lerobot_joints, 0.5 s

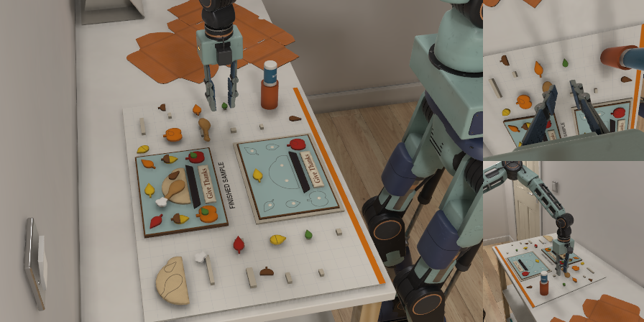R joints -5 61 -44 94 54 50 23, 508 -223 72, -1 1 -100, -100 -8 1, 34. Torso joints 439. Base. Camera 711 1060 1018, -14 -74 -66, -98 20 -1
{"j1.pos": -5.3, "j2.pos": 61.1, "j3.pos": -44.5, "j4.pos": 93.9, "j5.pos": 54.4, "j6.pos": 49.8, "j7.pos": 22.8, "grip.pos": 25, "t1.pos": 439.2, "forward.pos": 0.0, "left.pos": 0.0, "turn_left.pos": 0.0}

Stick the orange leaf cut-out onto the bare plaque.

{"j1.pos": 0.9, "j2.pos": 70.0, "j3.pos": -46.2, "j4.pos": 75.6, "j5.pos": 54.3, "j6.pos": 57.1, "j7.pos": 32.8, "grip.pos": 25, "t1.pos": 440.1, "forward.pos": -0.1, "left.pos": -0.1, "turn_left.pos": 0.0}
